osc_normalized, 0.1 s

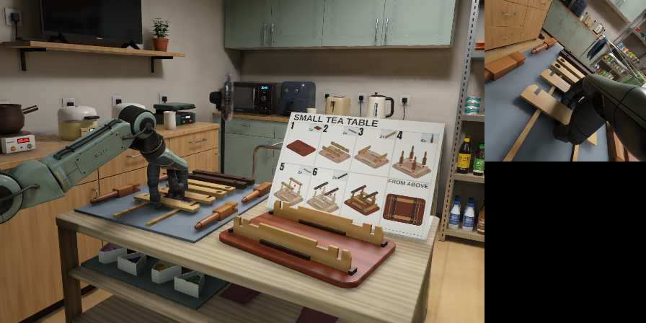R 578 -134 29, -1 0 -100, 99 -11 0, 50, tips 20 21 148, 30 90 150, 8 90 150, -13 48 79. Base. Camera -320 -729 381, 90 37 -22, 38 -92 2

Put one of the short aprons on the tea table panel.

[0.000, 0.000, 0.000, 0.000, 0.000, 0.000, 0.26, 0.000, 0.019, 0.000, 0.000, -0.019, 0.000, 0.000, -0.019, 0.000, 0.000, 0.000, 0.000, 0.000, 0.000, 0.000]
